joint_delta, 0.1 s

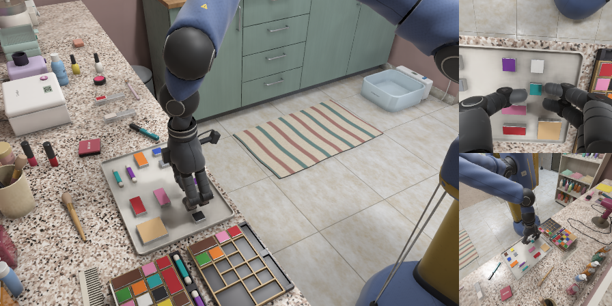R joints -31 120 16 114 -63 15 54, 617 -569 34, 0 0 -100, 25 97 0, 26, tips 0 -25 159, 15 23 160, -15 23 160. Torso joints 537. Base. Camera 967 -55 667, -53 -56 -64, -73 68 0

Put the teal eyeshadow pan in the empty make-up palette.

R488500501498509494501501t500500500i500500500m500500500 B500500500
